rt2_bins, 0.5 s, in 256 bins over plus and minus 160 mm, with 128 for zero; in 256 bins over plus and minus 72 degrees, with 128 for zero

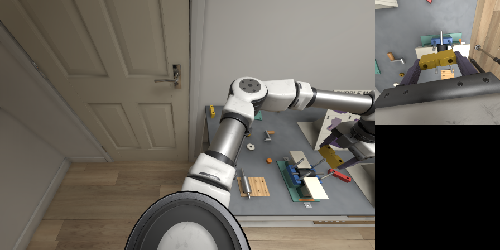R 507 -515 195, 0 -1 -100, -99 -16 1, 75. Base. Head 0 50. Camera 247 0 671, 64 0 -77, 0 -100 0

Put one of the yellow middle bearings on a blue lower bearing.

0 117 130 128 128 128 116 103 128 128 128 128 128
